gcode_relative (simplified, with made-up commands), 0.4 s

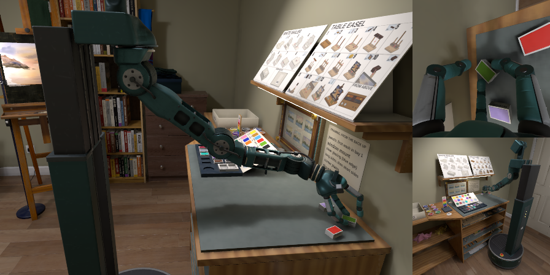R 758 -198 861, 49 -41 -77, -59 49 -64, 43, tips 0 -30 152, 26 15 152, -25 15 152. Base. Camera 186 -849 1361, 13 94 -32, 99 -13 3

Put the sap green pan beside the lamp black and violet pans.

G91 G1 X3.7 Y-3.1 Z-4.0 A0.0 B0.0 C0.0 S43.5
